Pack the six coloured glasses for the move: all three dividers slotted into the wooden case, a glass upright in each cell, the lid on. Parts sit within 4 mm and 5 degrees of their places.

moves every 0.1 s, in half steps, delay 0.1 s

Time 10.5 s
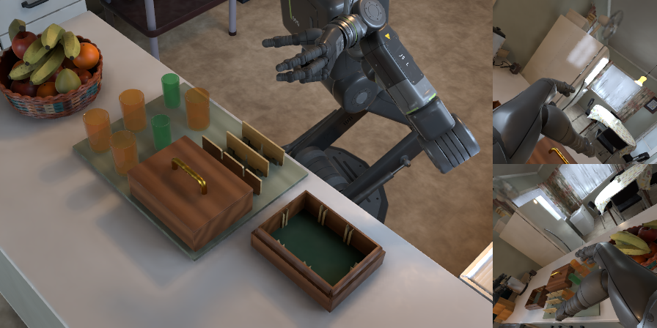C547 R447683590555520419417501444096t515488623i521606624m504606625r487607622l472604602e452738688 L514673479403511479481520596096t515512623i523394624m506394625r490460566l479461560e603724477

hold
hold
hold
hold
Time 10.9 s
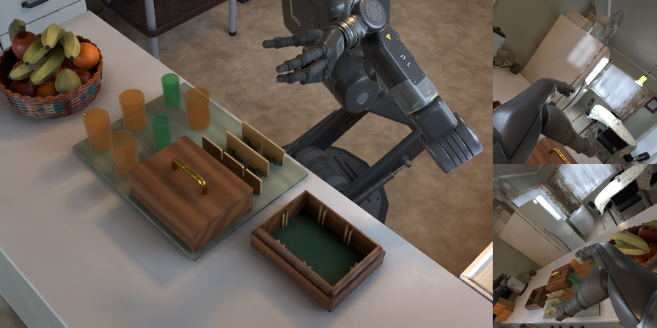C547 R446683590555519419417502444096t515488623i521606624m504606625r487607622l472604602e452738687 L513673479403511479481520596096t515512623i523394624m506394625r490460566l479461560e604724477

E503502
E521513
E548529
E571544
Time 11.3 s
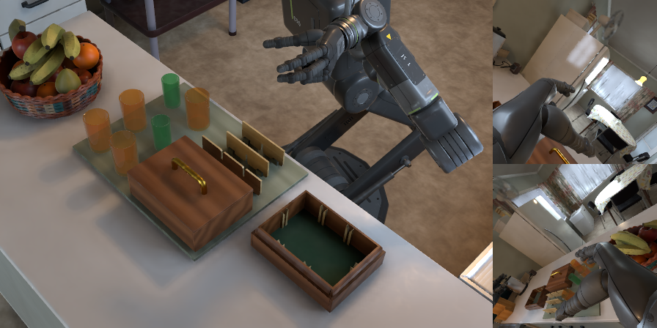C547 R446683590555519419417502444096t515488623i521606624m504606625r487607622l472604602e452738687 L513673479403511479481520596096t515512623i523394624m506394625r490460566l479461560e604724477

E576547
E558536
hold
hold
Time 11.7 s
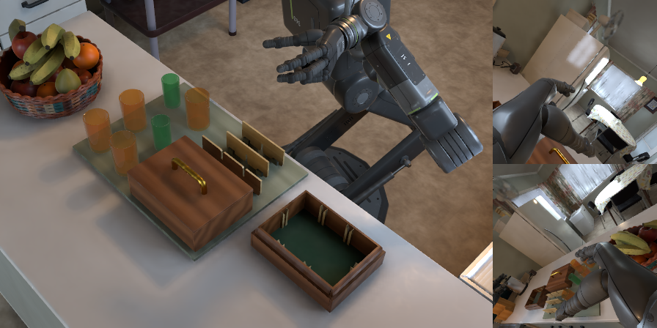C547 R446683590555519419417502444096t515488623i521606624m504606625r487607622l472604602e452738687 L513673479403511479481520596096t515512623i523394624m506394625r490460566l479461560e604724477

hold
hold
hold
hold
L496506502502512495500t500498500i500505501m500502500
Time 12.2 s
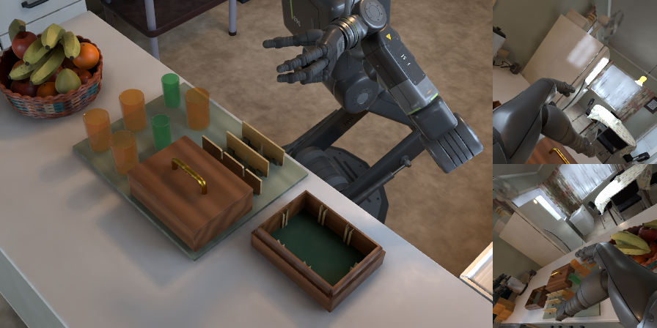C547 R446683590555519419417502444096t515488623i521606624m504606625r487607622l472604602e452738687 L513673479403511479481520596096t515512623i523394624m506394625r490460566l479461560e604724477

L492516502503526487500t500493501i500510501m500507500
L485526501504542480500t500488501i501514501m500512500
L483530502501552475500t500486501i501512500m500512500
L481532503500558473500t500488500i500511500m500512500
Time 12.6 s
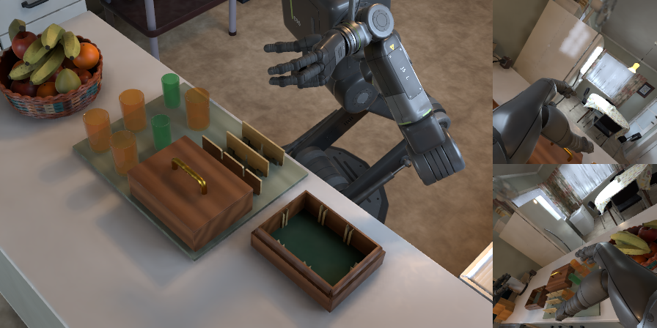C547 R446683590555519419417502444096t515488623i521606624m504606625r487607622l472604602e452738687 L512677479402519495499519598087t515505624i523405626m506401625r490460566l479461560e596735476

L481530503497560472500t500489500i500511500m500512500
L481528503493560472500t500487500i500512500m500512500
L480528505489560472500t500487500i500511500m500512500
L479526506488560475500t500489500i500512500m501512500
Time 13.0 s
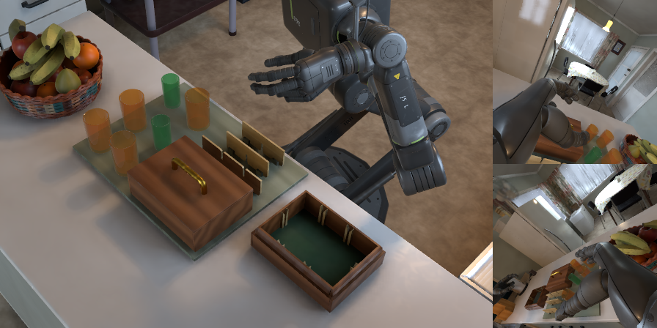C547 R446683590555519419417502444096t515488623i521606624m504606625r487607622l472604602e452738687 L508684481414538533542517589057t515490624i524420626m506416625r490460566l479461560e591742477

L479526506484560477500t500491500i500513500m501512500
L479526506480560478500t500491500i500512500m500512500e490460489
L479526506479560479500t500490500i500506500m500511500e469462486
L479524506478558482500t500491500i500504500m500506500
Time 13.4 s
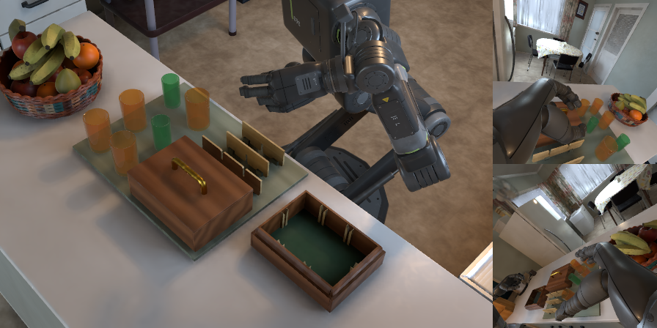C547 R446683590555519419417502444096t515488623i521606624m504606625r487607622l472604602e452738687 L504691483442556559577514562028t515477625i524435626m507432625r490460566l479461560e591736475

L478524509475558486500t500496500m500504500
L477524512474560488500t500500499m500501500
L478524513473560491500t500496499i499503499m500503499r500500499l500500499
L480524514472560494500t500498500i500500499m500501500l500501500e428474500
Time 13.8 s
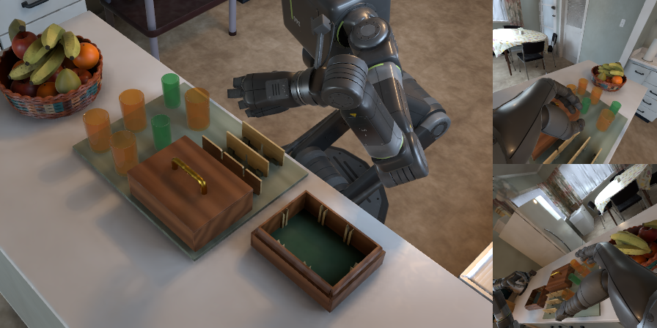C547 R446683589555519419417502444096t515488623i521606624m504606625r487607622l472604602e452738687 L501697484476571566597511523016t515469624i524439626m506439626r490460566l479461560e576731473

L482524513470560499500i500499500m499500500e453462501
L484524512471560501500m500499500l500500501e465456502
L483524515470560503500e466458503
L483526515472558507500e466462503
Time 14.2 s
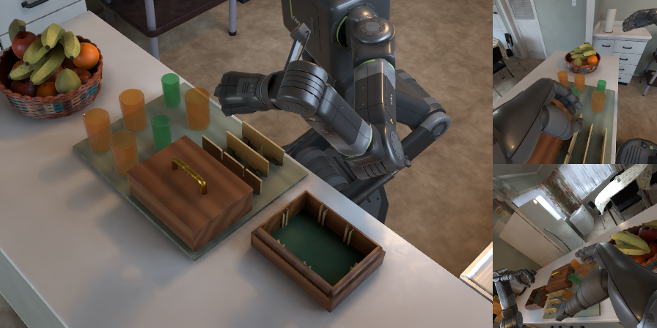C547 R446683590555519419417501444096t515488623i521606624m504606625r487607622l472604602e452738687 L498703486504583555597509479014t515468624i524439625m506439625r490460566l479461560e564724473

L482524513474558511500r500500501e471462505
R501498502 L485524514475560512500e474460506
L487524515476560514500e477464507
L489526514478560518500e481472507
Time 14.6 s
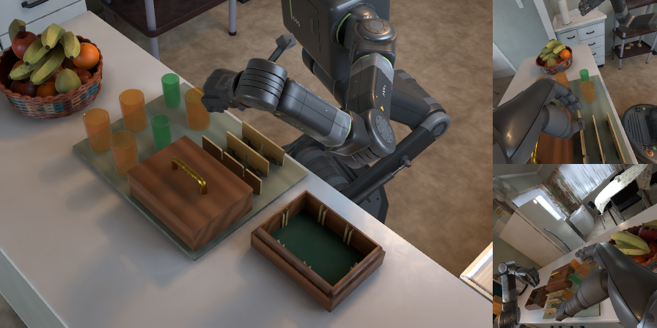C547 R446683590555519419417502444096t515488623i521606624m504606625r487607622l472604602e452738687 L495709488518592534580507440014t515468624i524439626m506439625r490460566l478461560e558716474

L487526513479560521500e481474507
L488526512482560522500e486478507
L489526514485560523500e483486506
L491528513487560524500e485492505
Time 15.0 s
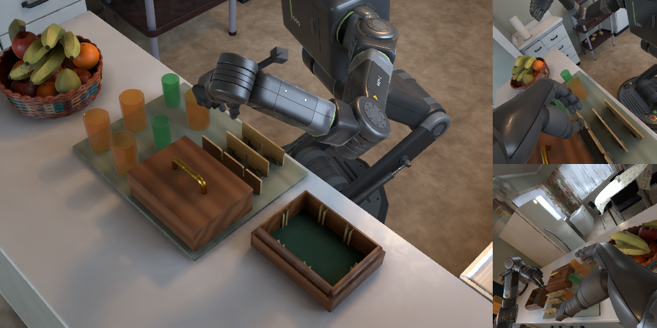C547 R446683590555519419417502444096t515488623i521606624m504606625r487607622l472604602e452738687 L492715489515598512547504412014t515468624i524439626m506439625r490460566l478461560e555711475

L490528512491560527500e487498504
L490528512494560528500e493494504
L490530512495560527500e493498504
L491530509498560528500e490504503
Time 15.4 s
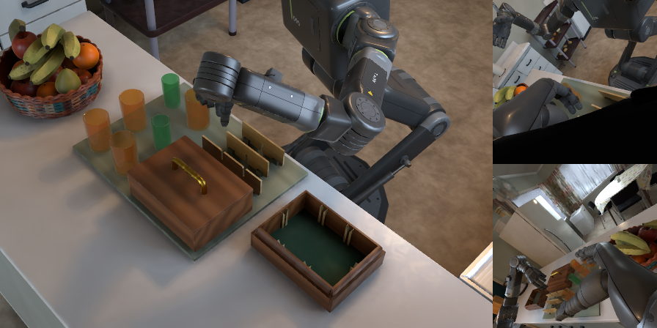C547 R446683590555519419417502444096t515488623i521606624m504606625r487607622l472604602e452738687 L489721491500600502506502400014t515468624i524439626m506439625r490460566l478461560e552710476

L490532507501560529500e487504502
L490534507504560527500e495498503
L488532508506560526500e491488504
L489534505510560524500e489490505
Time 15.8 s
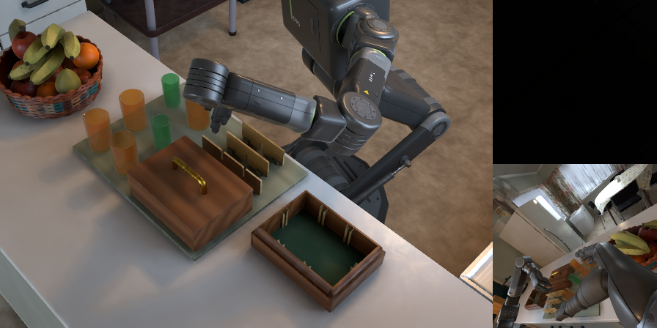C547 R446683590555519419417502444096t515488623i521606624m504606625r487607622l472604602e452738687 L486728493482598506464499407014t515468624i524439626m506439625r490460566l478461560e551710476

L489536505512558523500e487488506
L490538503511544517500e487498504
L493530504506528513500e495502503
L499522503503514505500
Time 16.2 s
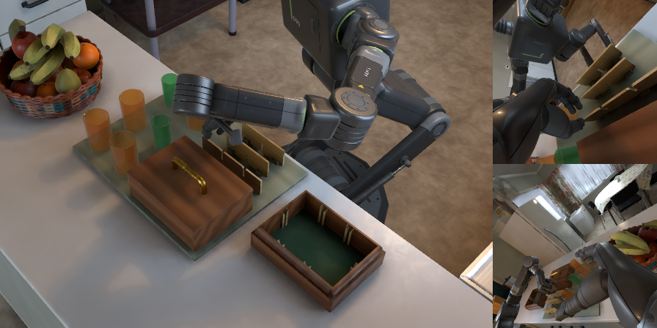C547 R446683590555519419417502444096t515488623i521606624m504606625r487607622l472604602e452738687 L483735494473594522432497426014t515468624i524439626m506439625r490460566l478461560e549708477

hold
hold
hold
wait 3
L503496501
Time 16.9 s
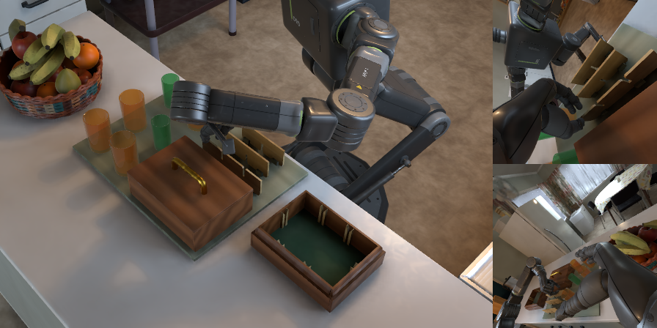C547 R446683590555519419417502444096t515488623i521606624m504606625r487607622l472604602e452738687 L483738495472593524428496431014t515468624i524439626m506439625r490460566l478461560e549708477

hold
L503496501
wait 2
L503514501499500503500
L504530500497500504500
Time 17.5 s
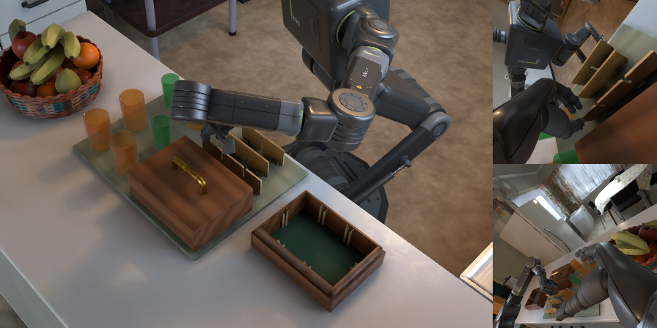C547 R446683590555519419417502444096t515488623i521606624m504606625r487607622l472604602e452738687 L483738495472593524428496431014t515468624i524439626m506439625r490460566l478461560e549708477

L504534500
L503526501
L503514501
hold
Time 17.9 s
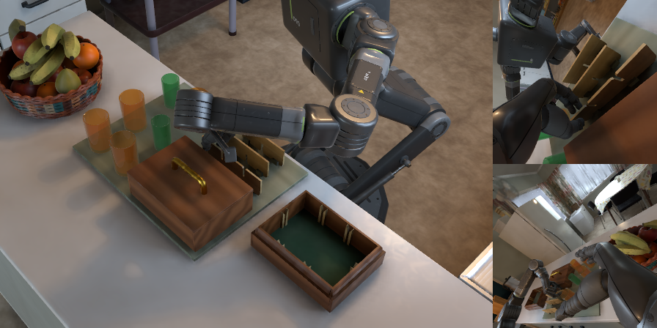C547 R446683590555519419417502444096t515488623i521606624m504606625r487607622l472604602e452738687 L483744494471593523428495431014t515468624i524439626m506439625r490460566l478461560e550711476

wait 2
Lt500495500i500506500m500505500
hold
Lt500495500i500506500m500505500
Lt500495500i500506500m500505500
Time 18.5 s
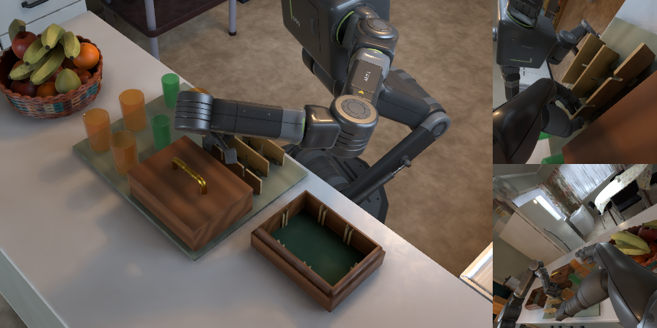C547 R446683590555519419417502444096t515488623i521606624m504606625r487607622l472604602e452738687 L483745494471593523428495431007t515464624i524443626m506443625r490460566l478461560e551712476

Lt500496500i500506500m500505500
L501498502t500499500i500503499m500501500
Lt501491496i498505497m499502498r500500498l500500499
Lt502482493i497508496m499505496r500500497l501500497
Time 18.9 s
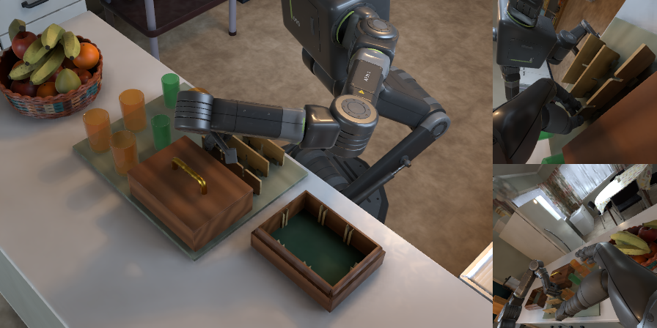C547 R446683590555519419417502444096t515488623i521606624m504606625r487607622l472604602e452738687 L483744494471593523428495431002t515463625i525447627m507447626r490460566l478461560e551712476

Lt502477490i497510495m499508495
Lt502480492r500500497l501499497
L503488501t502480492i497512495m500509496r500500497l501500497
L503470501r500500497
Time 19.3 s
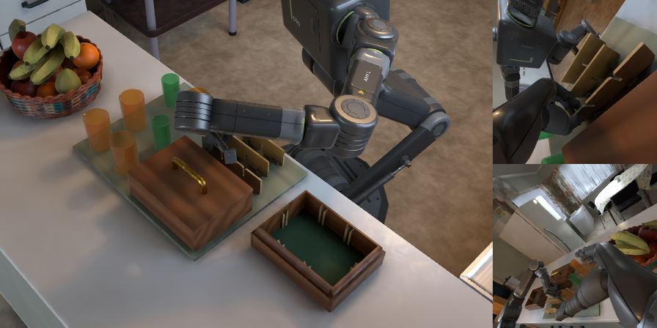C547 R446683590555519419417502444096t515488623i521606624m504606625r487607622l472604602e452738687 L483745494471593523428495431000t515460624i524446626m506447624r490460563l479460557e551712476

L503448501500490500500r500500497l500500498
L504428500500472500500e513468500
L513420491502456499500r500499497l500500498
L525424479502444499500
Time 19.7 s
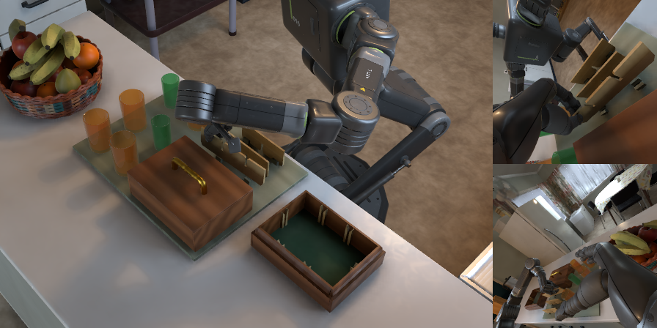C547 R446683590555519419417502444096t515488623i521606624m504606625r487607622l472604602e452738687 L483736494469593521434495425000t515460624i523446626m507447625r490460560l479460554e551708476

L537442466504438498500r500499498l500499498
L545460456504436500500
L549478451504438500500
L550490448503436501500r500499499l500499499e592510492
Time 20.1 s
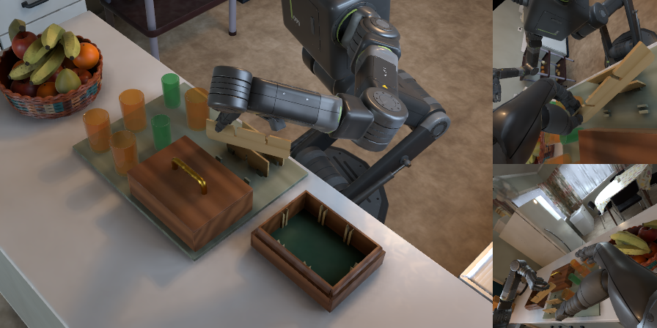C547 R446683590555519419417502444096t515488623i521606624m504606625r487607622l472604602e453738688 L489724488464593509470497405000t515460624i523446626m507447625r490459557l478459552e565706474

L549496449502436499500
L548500452504438500500
L546502453504438500500r499498499
L544500454503436501500
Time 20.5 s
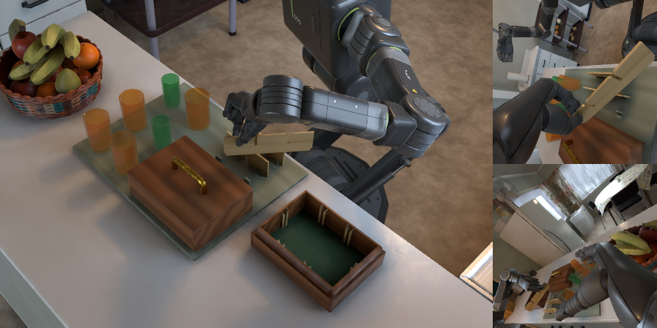C547 R446683590555519419417501444096t515488623i521606624m504606625r487607622l472604602e453738688 L499723476463593494514499401000t515460624i523446626m507447625r490458556l478458551e583709473

L544498454501436502500
L545498456502436504500
L543498456504438503500
L542500455504438503500
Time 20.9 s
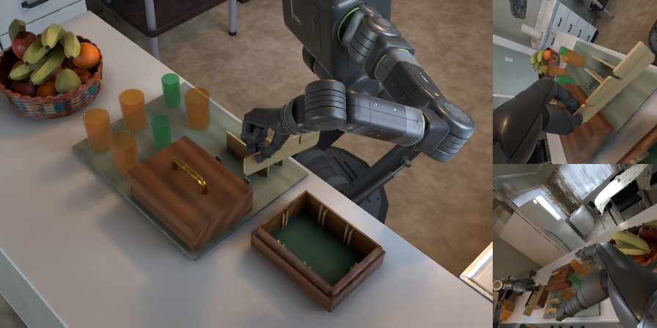C547 R446683590555519419417502444096t515488623i521606624m504606625r487607622l472604602e453738688 L508723466468593480556502417000t515460624i523446626m507447625r490457556l478458551e598713476

L541500453501436502500e548526516
L542500455501436502500e544528516
L540500455502438504500e539524516
L541498453502436504500e537518515
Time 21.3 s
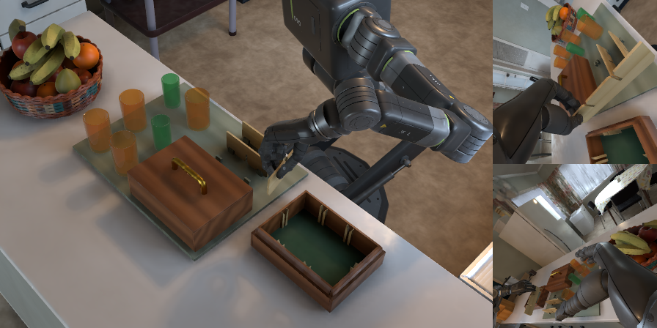C547 R446684589555520419417502444096t515488623i521606624m504606625r487607622l472604602e452738687 L517724456478593470586504449000t515460624i523446626m507447625r490457556l478458551e608718479

L543498452500436504500e531514514
L545500451499436503500e526514512
L543500452499438503500e521510510
L544502449499436503500e514508506
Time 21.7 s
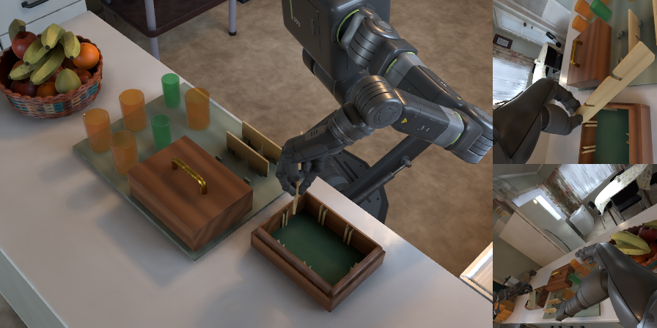C547 R446683590555519419417502444096t515488623i521606624m504606625r487607622l472604602e452738687 L526724445491592463599507492000t515460624i523446626m507447625r490457556l478458551e615722482

L545500447499436503500e512504505
L546500444499436503500e505502502
L549502442497438504500e503500501
L550506439496438502500e501500497
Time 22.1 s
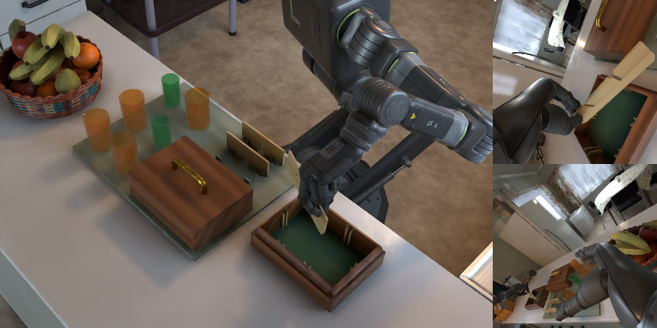C547 R446683590555519419417501444096t515488623i521606624m504606625r487607622l472604602e452738687 L536725434505592462593509536000t515460624i523446626m507447625r490457556l478458551e617723484

L545512447498446501500e499498498
L531518463498464501500e502500499
L519520480498480501500e505502502
Le504502500
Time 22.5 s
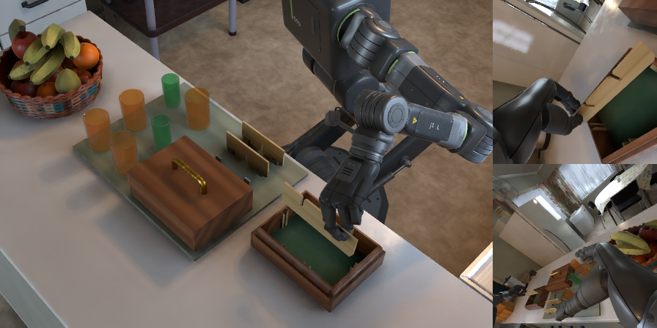C547 R446683589555519419417502444096t515488623i521606624m504606625r487607622l472604602e452738687 L545728423517592465574511566000t515460624i523446626m507447625r490457556l478458551e617723484

hold
hold
hold
hold
hold
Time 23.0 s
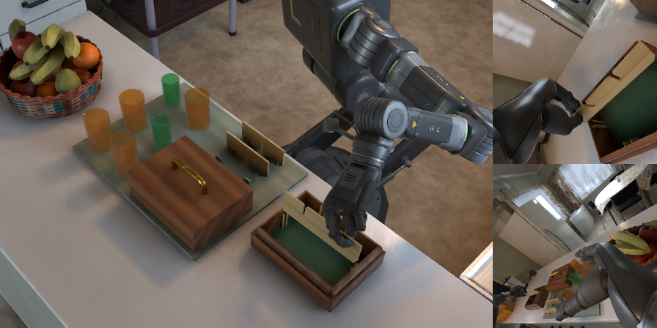C547 R446683589555519419417502444096t515488623i521606624m504606625r487607622l472604602e452738687 L546729422518592466572511569000t515460624i523446626m507447625r490457556l478458551e618723484

L500496504
L498496505i499511495
hold
hold
Li497508497m498510495
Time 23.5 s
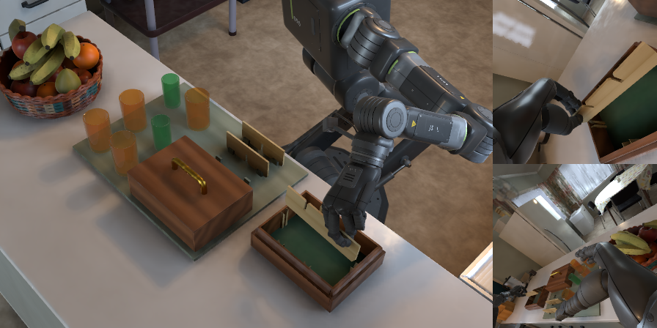C547 R446683590555519419417502444096t515488623i521606624m504606625r487607622l472604602e452738687 L546729422518592466572512569000t515460624i525447625m507446625r490457556l478458551e617723484

hold
L501500502501498497500
L500504500501494493500t502481492i497510496
L500508500500492491500
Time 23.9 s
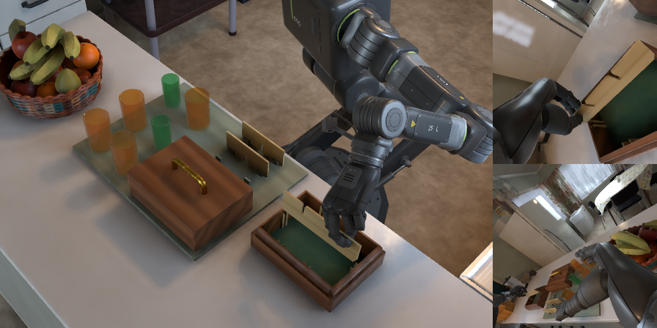C547 R446683590555519419417502444096t515488623i521606624m504606625r487607622l472604602e452738687 L546730422520592466571510570000t515460624i524446626m506446625r490457556l478458551e617723484

L500510500498494492500
L501512502499496494500
L501512502
L502514504
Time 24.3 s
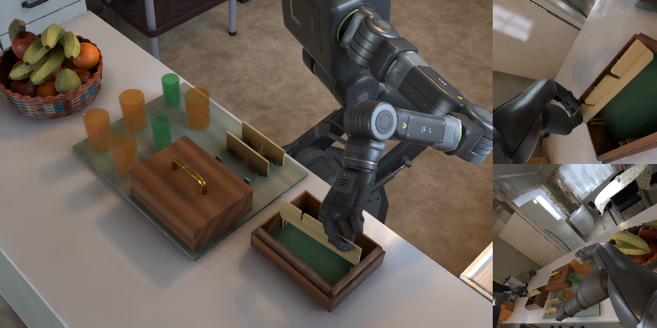C547 R446683589555519419417502444096t515488623i521606624m504606625r487607622l472604602e452738687 L546732422526591467569507572000t515460624i524446626m506446625r490457556l478458551e616722483

L502516504
L499524503
L501532502
L503538501
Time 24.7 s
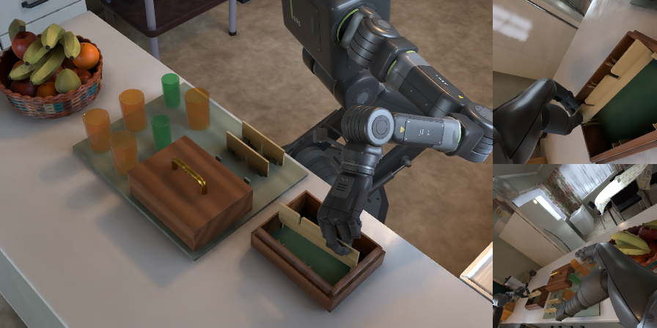C547 R446683590555519419417502444096t515488623i521606624m504606625r487607622l472604602e452738687 L546737422526591467569507572000t515460624i524446626m506446625r490457556l478458551e617722484

L501536502
L501530502
L503522501
L504514503
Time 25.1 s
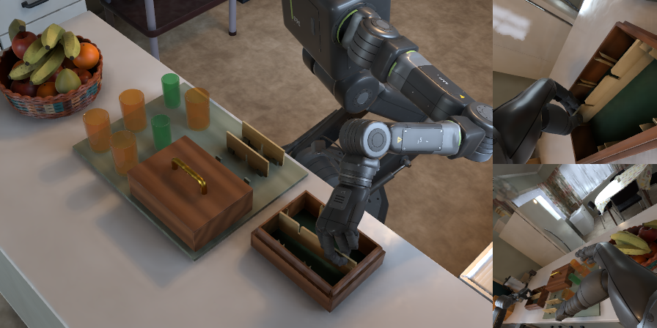C547 R446683590555519419417502444096t515488623i521606624m504606625r487607622l472604602e452738687 L546744422526591467569507572000t515460624i524446626m506446625r490457556l478458551e619723485

hold
hold
hold
L501486502
L501474502
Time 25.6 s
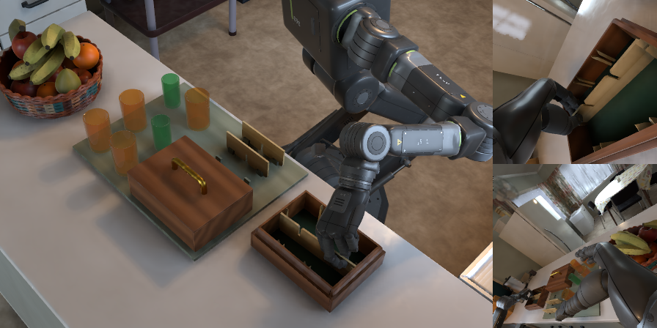C547 R446683590555519419417502444096t515488623i521606624m504606625r487607622l472604602e452738687 L546745422526591467569507572000t515460624i524446626m506446625r490457556l478458551e620723486

L501460502
L502454504
L501450502
L501452502
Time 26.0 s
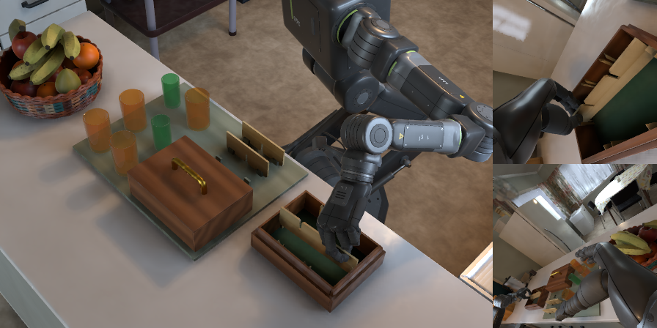C547 R446683589555519419417502444096t515488623i521606624m504606625r487607622l472604602e452738687 L546739422526591467569507572000t515460624i524446626m506446625r490457556l478458551e618723485

L502456504500506500500
L503462505501512497500
L500476504501510497500
hold
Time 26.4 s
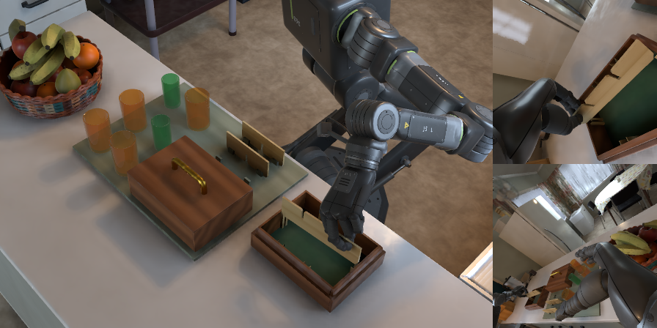C547 R446683589555519419417502444096t515488623i521606624m504606625r487607622l472604602e452738687 L546731422525591466571506570000t515460624i524446626m506446625r490457556l478458551e616722483

L499496503
hold
hold
L501500502501502502500
L503504501502504504500
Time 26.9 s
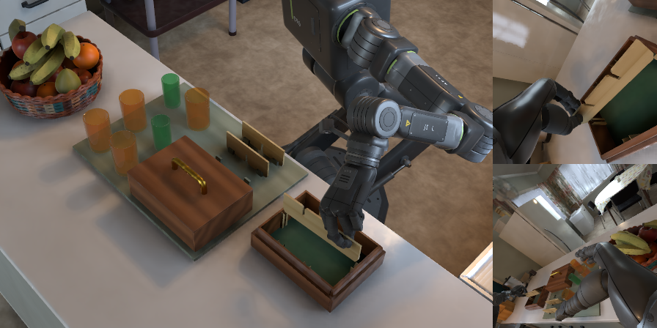C547 R446683589555519419417502444096t515488623i521606624m504606625r487607622l472604602e452738687 L546730422525591466573506568000t515460624i524446626m506446625r490457556l478458551e616721483

L503506501504504504500t502482493i498511496
L504506503
L502502504502502504500
hold
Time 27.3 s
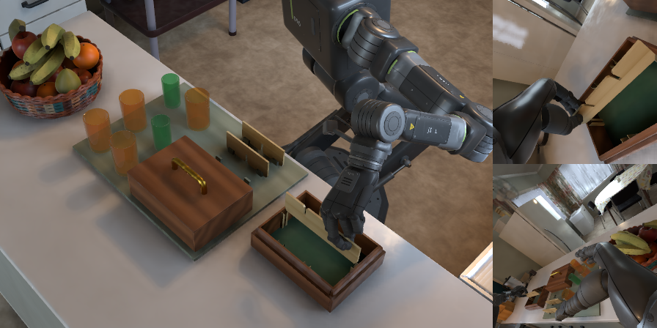C547 R446683589555519419417502444096t515488623i521606624m504606625r487607622l472604602e452738687 L546731422522592468574506567000t515460624i524447626m506446625r490457556l478458551e617722484

hold
L498498501500496500500
L498502501500494500500
L498508501e499506498
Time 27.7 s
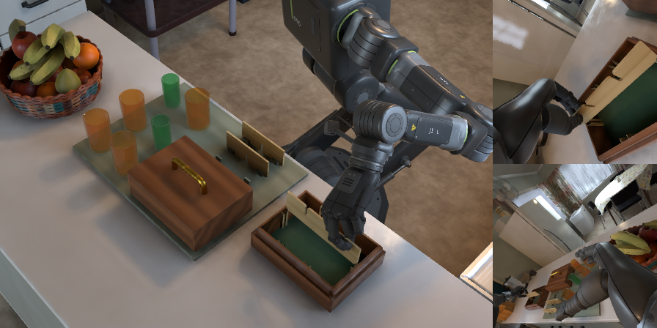C547 R446683590555519419417502444096t515488623i521606624m504606625r487607622l472604602e452738687 L546732422521592468574507567000t515460624i525447626m506446625r490457556l478458551e617722484

L501512502e504508500
L501512502e505506502
L501510502e508502503
L502508504e505502502
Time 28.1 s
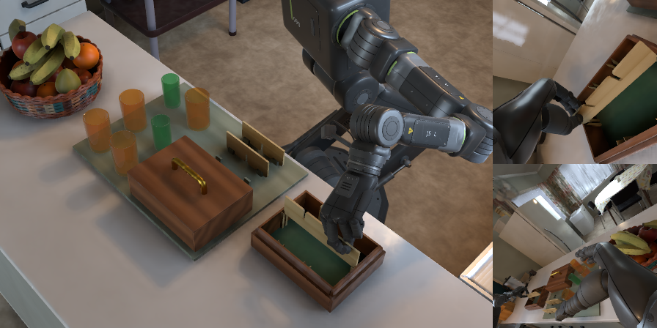C547 R446683589555519419417502444096t515488623i521606624m504606625r487607622l472604602e452738687 L546734422522592468573507568000t515460624i525447626m506446625r490457556l478458551e618723484

Le503502501
hold
hold
L499512503497500499500
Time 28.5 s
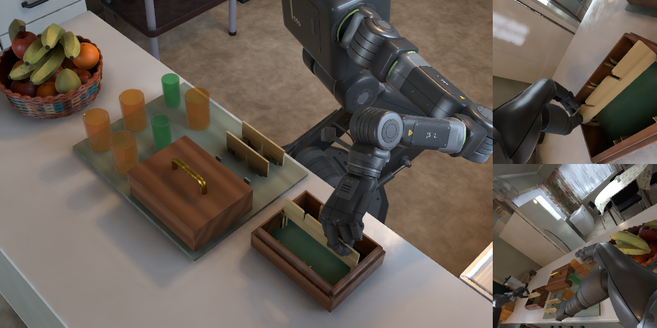C547 R446683590555519419417502444096t515488623i521606624m504606625r487607622l472604602e452738687 L546736422522592468573506568000t515460624i525447626m506446625r490457556l478458551e618723485

L499526503
L499536503497500499500
L499534503
L499528503
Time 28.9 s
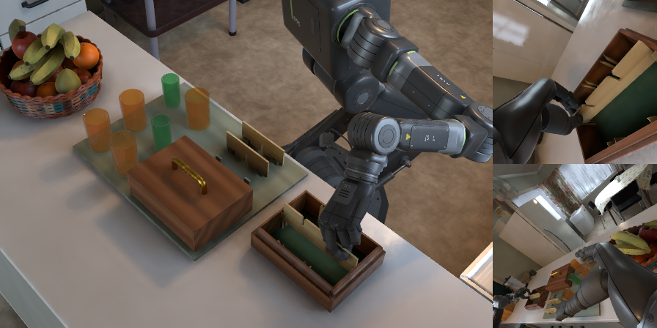C547 R446683590555519419417502444096t515488623i521606624m504606625r487607622l472604602e452738687 L546740422522592467573507568000t515460624i525447626m506446625r490457556l478458551e620724486

L501520502
L501510502
hold
hold
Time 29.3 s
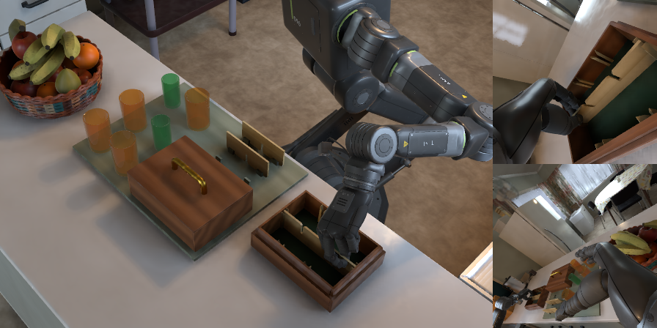C547 R446683590555519419417502444096t515488623i521606624m504606625r487607622l472604602e452738687 L546745422522592466573507568000t515460624i524447626m506447625r490457556l478458551e621724487

Lt501490497i498505498m499505498
L501496502t501500500i500501500m500501500
L501494502t500501500i500499500m500499500
L501494502t500501500i500498500m500498500
L499492503t500501499i500498499m500498499
